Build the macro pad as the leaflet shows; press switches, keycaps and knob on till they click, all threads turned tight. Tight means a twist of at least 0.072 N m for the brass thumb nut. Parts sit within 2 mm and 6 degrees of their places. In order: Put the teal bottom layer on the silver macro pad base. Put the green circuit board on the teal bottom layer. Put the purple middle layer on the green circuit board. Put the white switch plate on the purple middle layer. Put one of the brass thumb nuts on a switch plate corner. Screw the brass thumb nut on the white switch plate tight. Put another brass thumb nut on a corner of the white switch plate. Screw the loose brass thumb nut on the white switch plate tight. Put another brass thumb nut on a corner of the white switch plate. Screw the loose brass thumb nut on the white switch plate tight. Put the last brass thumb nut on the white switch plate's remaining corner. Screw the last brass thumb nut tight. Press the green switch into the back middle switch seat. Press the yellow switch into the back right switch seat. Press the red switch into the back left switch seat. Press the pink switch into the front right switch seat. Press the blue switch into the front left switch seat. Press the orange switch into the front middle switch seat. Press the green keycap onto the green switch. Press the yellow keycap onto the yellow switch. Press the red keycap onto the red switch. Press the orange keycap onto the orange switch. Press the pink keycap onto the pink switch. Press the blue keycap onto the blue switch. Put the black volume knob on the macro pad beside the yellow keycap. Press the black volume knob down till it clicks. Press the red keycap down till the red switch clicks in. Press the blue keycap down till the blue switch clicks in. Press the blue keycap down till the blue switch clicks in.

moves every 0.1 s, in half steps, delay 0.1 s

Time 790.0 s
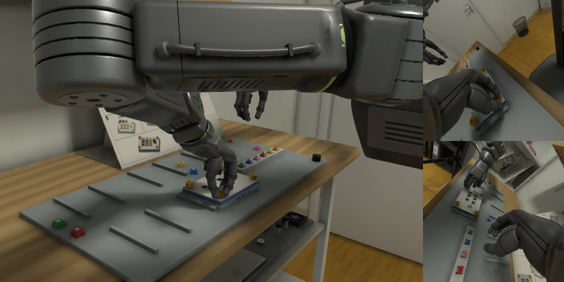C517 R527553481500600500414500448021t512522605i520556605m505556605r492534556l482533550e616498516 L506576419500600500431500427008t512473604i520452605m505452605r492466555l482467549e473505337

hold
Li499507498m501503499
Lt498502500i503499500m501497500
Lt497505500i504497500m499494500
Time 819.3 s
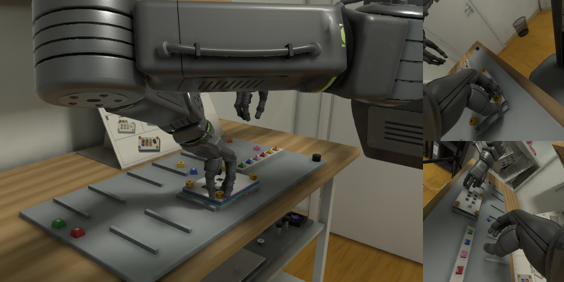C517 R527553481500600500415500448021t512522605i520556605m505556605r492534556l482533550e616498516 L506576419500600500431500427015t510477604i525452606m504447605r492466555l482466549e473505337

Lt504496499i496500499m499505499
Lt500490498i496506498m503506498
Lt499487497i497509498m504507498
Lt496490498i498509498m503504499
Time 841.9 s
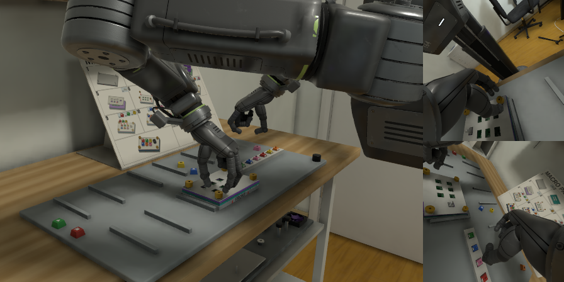C517 R524565475501600500401501510015t514520591i514559592m505536562r492534556l482533550e608500516 L504571419500600500406500534025t511480604i520443606m505443605r491466554l482467549e471499364

R487544473502578502500t500503500i500495500 L445462481500428500500t501498500e503486413
R489540475502566502500t500503500i500499500e410528478 L441466480500422500500e508488410
R494534480502552502500t499498499i501494498r500500499e423512479 L439466480500420500500e512490409
R496530487502534500500t499496500i500499500r500499500e445502479 L438466482500418500500e517490414
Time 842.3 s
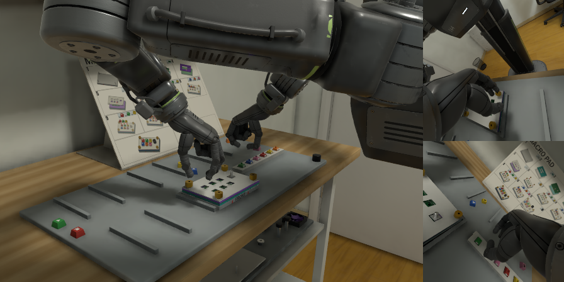C517 R521573471500600499414500551007t515526591i515554592m505536562r492534556l482533550e593507514 L495565416500600500400500493022t512478604i520444606m505443605r491466555l482467550e471496350

R499522494502520500500t500502500i500499500e463496489 L438466482500418500500
Rt501507498i501495498m500500499r500500499l500500499e479498492 L438466482500418500500
Rt501500500i500499500m500500501r499500500l501500500 L440466482500418500500
Rt500499500m500500501l501500500 L440466482500418500500
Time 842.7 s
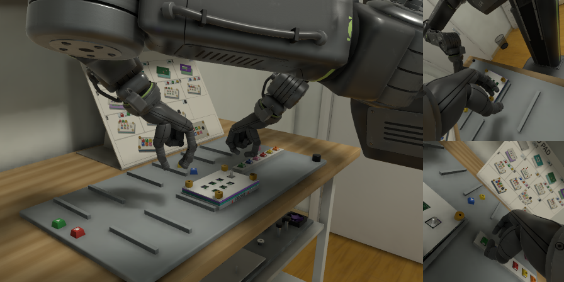C517 R521576470500600500421500561003t514527590i515550590m505536562r492534555l482533550e585507511 L483559413500600500415500447021t513477604i520444606m505443605r491466555l482467550e474494335

Rt500499501i499503501l500500501 L440466482500420500500
L442468483500424500500e526512440
L450476484500434500500e522520451
Rt500501500 L463490489500448502500
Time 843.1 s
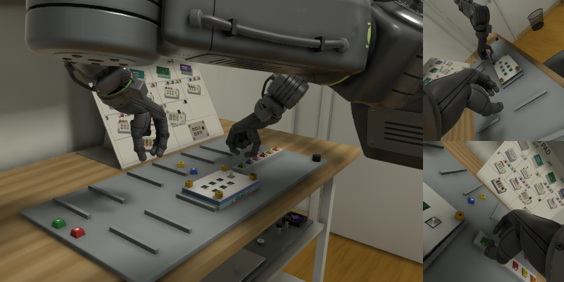C517 R521576470500600500421500561005t515526591i515552591m505536563r491534556l482533550e585507511 L473554410501600500449500414021t513477604i520444606m505443605r491466555l482467550e479495323

L477500493500466502500
L488502498
hold
L502498500500498500500
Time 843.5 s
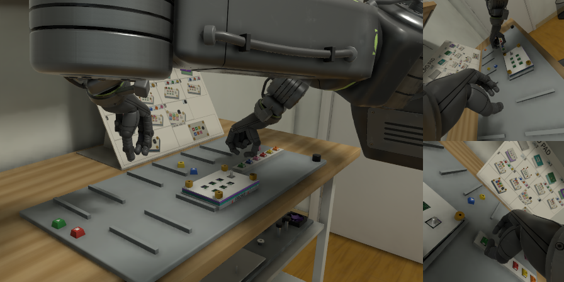C517 R521576470500600500421500561005t515527591i515552591m505536563r491534556l482533550e585507511 L469553409500600500467500406021t513477604i520444606m505443605r491466555l482467550e481497318

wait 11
L504500501
hold
hold
hold
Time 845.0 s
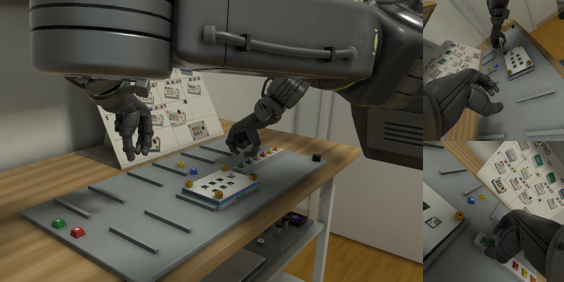C517 R521576470500600500421500561005t515527591i515552591m505536563r491534556l482533550e585507511 L469554409500600500467500406021t513477604i520444606m505443605r491466555l482467550e481497318

R502514500e494496499
R502526500e487494495
R502530500e487498495
R504524501e491500496
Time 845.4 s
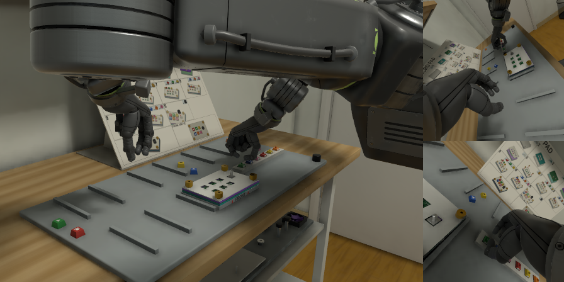C517 R521579470500600500421500561005t515527591i515552591m505536563r491534556l482533550e584507511 L469554409500600500467500406021t513477604i520444606m505443605r491466555l482467550e481497318

Re496500499
hold
hold
hold
